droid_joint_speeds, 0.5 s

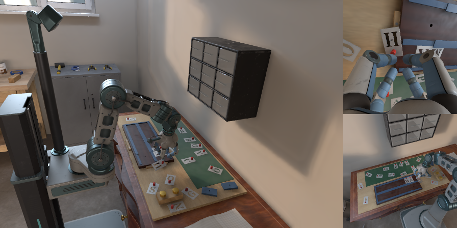R joints 65 -60 7 118 -23 53 -38, 452 -87 78, 1 24 -97, 62 76 20, 24, tips 0 -22 157, 22 0 158, 0 22 157, -21 0 157. Torso joints 508. Base. Camera 91 -989 775, 36 83 -43, 93 -37 4

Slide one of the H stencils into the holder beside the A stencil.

[0.14, 0.07, 0.06, 0.03, -0.16, -0.04, -0.30, 0.84, 0.000, 0.000, 0.000, 0.000, 0.000, 0.000, 0.000, 0.000, 0.000, 0.000, 0.000, 0.000, 0.000, 0.000, 0.000, 0.000]
